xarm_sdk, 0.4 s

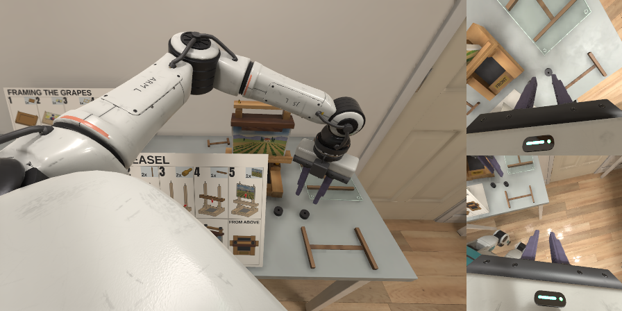R 347 -236 324, 32 14 -94, 39 -92 0, 28. L 509 141 98, 1 1 -100, 18 -98 0, 40. Base. Head 46 43. Camera 128 59 555, 51 52 -68, 72 -70 0
right.set_servo_cartesian([347.4, -236.5, 323.6, -179.9, -20.2, 22.9])
right.set_gripper_position(183)
left.set_servo_cartesian([509.2, 141.3, 98.0, -179.8, -0.5, 10.1])
left.set_gripper_position(264)
base.move(0.0, 0.0, 0.0)
head.move(45.7, 43.0)

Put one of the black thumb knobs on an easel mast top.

right.set_servo_cartesian([347.3, -236.3, 323.6, -179.9, -20.2, 22.9])
left.set_servo_cartesian([508.7, 125.0, 73.3, -179.8, 0.1, 14.9])
base.move(-0.1, 0.0, 0.0)
head.move(45.6, 43.1)
